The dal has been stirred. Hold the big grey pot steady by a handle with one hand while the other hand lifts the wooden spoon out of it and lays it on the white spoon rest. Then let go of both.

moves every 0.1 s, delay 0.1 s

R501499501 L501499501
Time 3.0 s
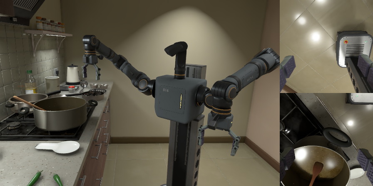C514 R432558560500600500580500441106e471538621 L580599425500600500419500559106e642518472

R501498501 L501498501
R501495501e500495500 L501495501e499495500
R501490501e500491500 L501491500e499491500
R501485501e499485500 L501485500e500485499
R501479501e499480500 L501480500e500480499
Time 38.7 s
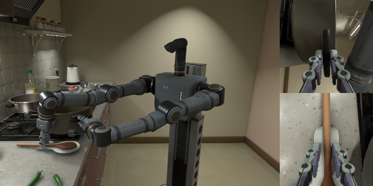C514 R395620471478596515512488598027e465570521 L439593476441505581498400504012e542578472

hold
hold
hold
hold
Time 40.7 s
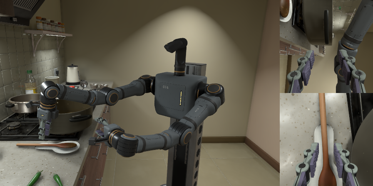C514 R396609471476596512514491599028e465574521 L463592457441505581497400504045e555602468

hold
hold
L503498501
hold
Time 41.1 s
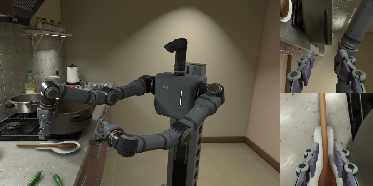C514 R396609471476596512514491599028e465574521 L463592457441505581497400504045e555602468

L504498501
hold
hold
hold
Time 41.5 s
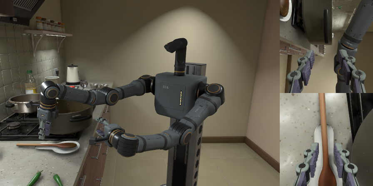C514 R396609471476596512514491599028e465574521 L464592457441505581497400504045e555603468

hold
R503497502 L502497501
R503493502e500494500 L502493501e500491498
R503488502e500488500 L502488501e500486498
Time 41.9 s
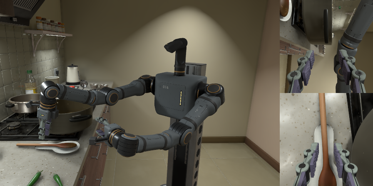C514 R396609471476596512514491599028e465574521 L464591457441505581497400504045e555603468

R503482501e500481500 L502482501e500479498
R503477501e500475500 L502477501e500474498
R503472501e500470499 L502472501e499471498
R502467501e500466499 L502467501e499469498
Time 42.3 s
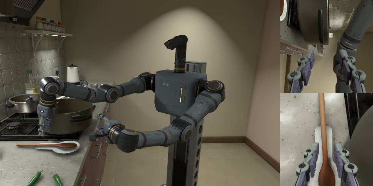C514 R396603471476596512514491599028e465569521 L464585457441505581497400504045e555597468

R502467502e500466499 L502467501e499469498
R502468502e500467499 L502468501e499469498
R503470502e500469500 L502470501e499469498
R503471502e500468499 L502471501e500469498
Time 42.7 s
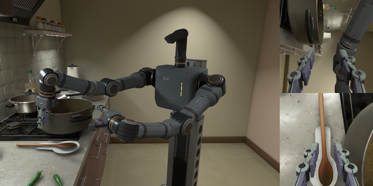C514 R396593471476596512514491599028e465560521 L464576457441505581497400504045e555588468

R503472501e500469500 L502472501e500469498
R503471501e500468499 L502471501e500469498
R503471501e500468499 L502471501e500469498
R502471502e500468500 L502471501e500469498
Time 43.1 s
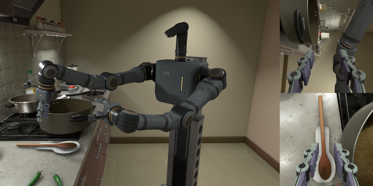C514 R396585471476596512514491599028e465551521 L464567457441505581497400504045e555580468

R502471502e500469500 L502471501e500469498
R502472502e500469500 L502472501e500469498
R503472502e500469500 L502472501e500469498
R503471501e500469499 L502472501e500468498
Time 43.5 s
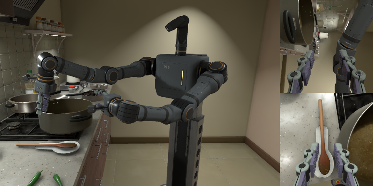C514 R396577471476596512514491599028e465543521 L464559457441505581497400504045e555572468

R503469501e500467499 L502470501e500468498
R503471501e500468499 L502471501e500469498
R503471502e500469499 L502472501e500469498
R503473502e500470500 L502472501e500469498
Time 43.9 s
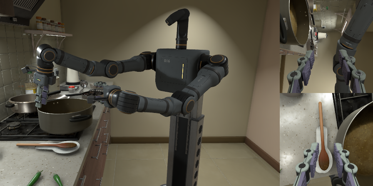C514 R396568471476596512514491599028e465534521 L464551457441505581497400504045e555563468

R503471502e500468500 L502471501e500468498
R503469502e500467499 L502469501e500467498
R503470502e500467499 L502470501e500467498
R503470502e500467499 L503470501e500467498
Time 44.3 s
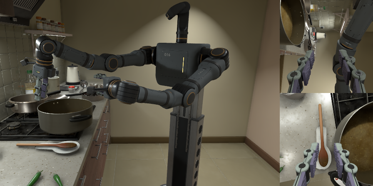C514 R396559471476596512514491599028e465526521 L464542457441505581497400504045e555555468

R503470502e500466499 L503470501e500467498
R502468501e500465499 L503469501e500467497
R503470501e500466499 L502470501e500467497
R503470501e500467499 L502470501e499467497
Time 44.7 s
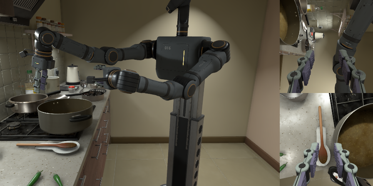C514 R396551471476596512514491599028e465517521 L464533457441505581497400504045e555546468

R503471502e500468499 L502471501e500468497
R503471502e500468499 L502471501e500468497
R503472502e500469500 L502472501e500469498
R503475502e500471500 L502475501e500470498
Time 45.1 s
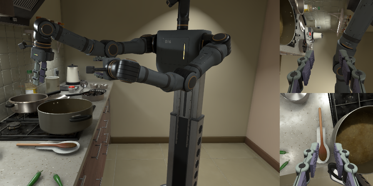C514 R396542471476596512514491599028e465509521 L464525457441505581497400504045e555537468

R503479502e500475500 L503480501e500472498
R503485502 L503486501e500478498
hold
hold
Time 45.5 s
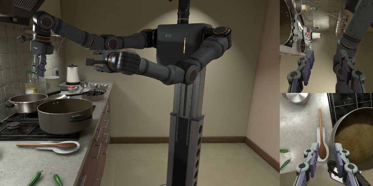C514 R396537471476596512514491599028e465503521 L464520457441505581497400504045e555531468

hold
hold
R506504502497507499490
R509511502495515498500 L502497501
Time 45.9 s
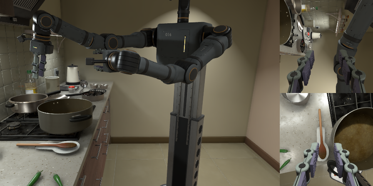C514 R396537471476596512515492598028e465503521 L464520457441505581497400504045e555531468

R512517503493521497500
R513520503493524496500
R513521503493525496500
R513521502493526496500
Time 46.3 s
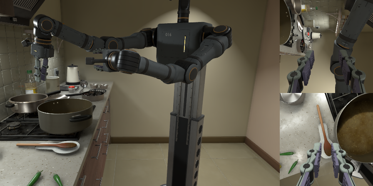C514 R398543472482598510537497593018e465508522 L464520457441505581497400504045e555531468

R514521502493526496500
R514520502493526496500
R514521502493526495500
R514520502493526495500
